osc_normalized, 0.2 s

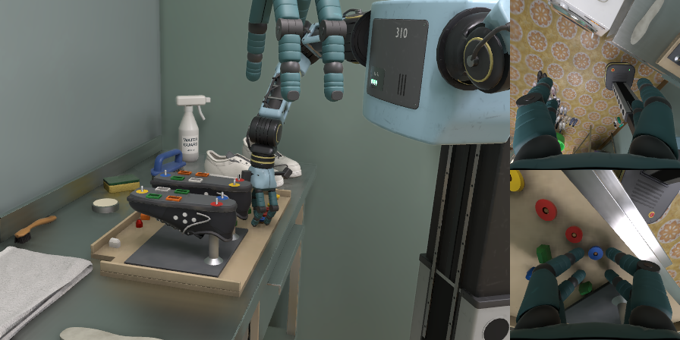R 275 -327 929, 8 3 -100, -32 95 0, 28, tips 19 -22 131, 19 22 131, -19 23 131, -19 -22 131. L 430 388 1362, 0 0 -100, 0 -100 0, 112, tips 19 66 131, 19 -66 131, -19 -66 131, -19 66 131. Base. Camera 574 853 1413, -23 -93 -28, -97 23 3

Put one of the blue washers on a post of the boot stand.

[0.000, 0.000, 0.000, 0.000, 0.000, 0.000, 0.63, 0.000, 0.037, 0.000, 0.000, -0.033, 0.003, 0.000, -0.032, 0.003, 0.000, 0.032, 0.003, 0.000, 0.000, 0.000, 0.000, 0.000, 0.000, -1.00, 0.000, 0.000, 0.000, 0.000, 0.000, 0.000, 0.000, 0.000, 0.000, 0.000, 0.000, 0.000, 0.000, 0.000, 0.000]
